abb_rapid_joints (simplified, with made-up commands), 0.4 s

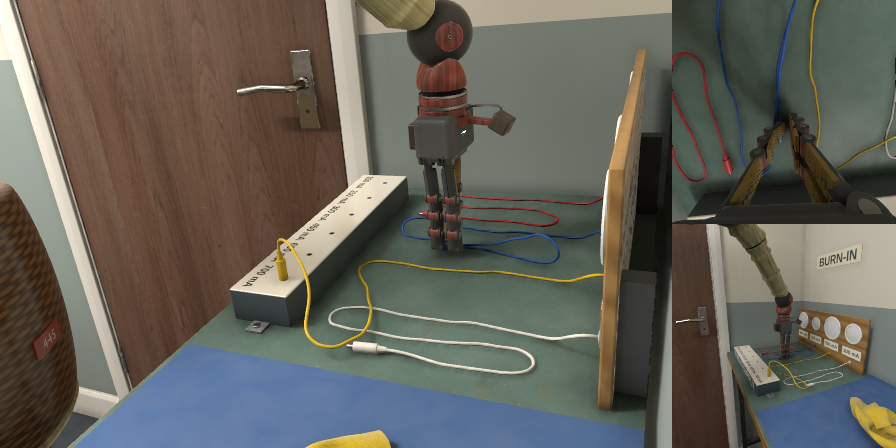R joints -13 56 5 73 0 46 -140, 744 165 29, 0 -1 -100, -44 -90 1, 18. Torso joints 264. Base. Camera 689 -670 411, -12 91 -39, 99 8 -12
MoveAbsJ [-13.1,56.2,5.0,73.1,-0.3,45.6,-140.3], v10, fine, tool0;
g_MoveTo 17.6;
Set_torso [263.9];
Set_base [0.0,0.0,0.0];

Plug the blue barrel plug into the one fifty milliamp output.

MoveAbsJ [-15.0,50.2,7.0,80.0,-0.4,42.6,-138.4], v150, fine, tool0;
g_MoveTo 22.9;
Set_base [-0.1,0.0,0.0];
